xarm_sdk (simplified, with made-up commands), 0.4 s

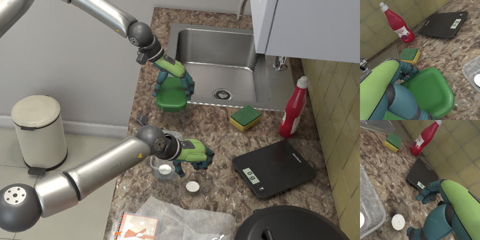R 702 198 101, 17 6 -98, 76 62 17, 55, tips 15 12 124, 23 82 126, 6 82 125, -10 40 66, -21 39 60. L 590 465 127, 3 -11 -99, -99 -12 -2, 93, tips 15 8 124, 21 -101 126, 4 -100 126, -13 -100 122, -28 -106 101. Camera 754 -594 1024, -9 72 -69, 98 18 6
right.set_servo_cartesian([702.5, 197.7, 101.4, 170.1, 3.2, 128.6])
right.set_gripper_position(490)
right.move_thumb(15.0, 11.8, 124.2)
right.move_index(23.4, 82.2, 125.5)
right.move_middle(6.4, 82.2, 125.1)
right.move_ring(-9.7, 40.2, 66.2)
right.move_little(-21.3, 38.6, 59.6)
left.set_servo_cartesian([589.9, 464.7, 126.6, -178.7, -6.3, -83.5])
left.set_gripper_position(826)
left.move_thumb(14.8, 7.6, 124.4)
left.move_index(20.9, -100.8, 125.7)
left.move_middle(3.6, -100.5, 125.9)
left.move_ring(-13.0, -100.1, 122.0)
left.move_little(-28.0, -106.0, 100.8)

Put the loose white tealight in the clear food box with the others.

right.set_servo_cartesian([711.8, 198.2, 78.7, 173.1, 19.5, 135.4])
right.set_gripper_position(496)
right.move_thumb(15.1, 10.8, 124.5)
right.move_index(23.5, 82.2, 125.6)
right.move_middle(6.4, 82.0, 125.0)
right.move_ring(-9.8, 40.4, 66.2)
right.move_little(-21.1, 38.6, 59.6)
left.set_servo_cartesian([589.8, 464.8, 126.6, -178.7, -6.4, -83.5])
left.set_gripper_position(696)
left.move_thumb(13.0, -29.4, 126.4)
left.move_index(20.6, -80.8, 128.7)
left.move_middle(4.5, -90.4, 126.8)
left.move_ring(-12.8, -94.1, 122.9)
left.move_little(-28.2, -105.6, 101.1)
